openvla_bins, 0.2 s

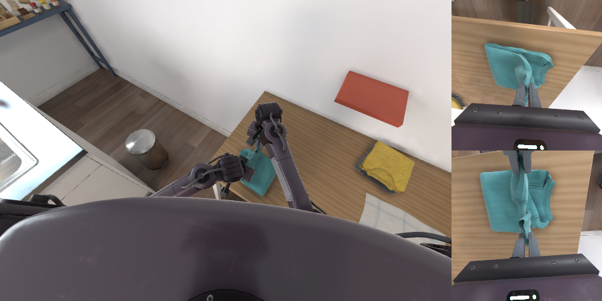R 147 -18 701, 5 49 87, -82 -47 31, 7. L 74 71 651, 29 9 95, -83 -48 30, 6. Base. Camera 728, 0 -47 -88

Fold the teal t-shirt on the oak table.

125 128 133 125 134 125 10 126 128 133 125 134 125 14 128 128 128
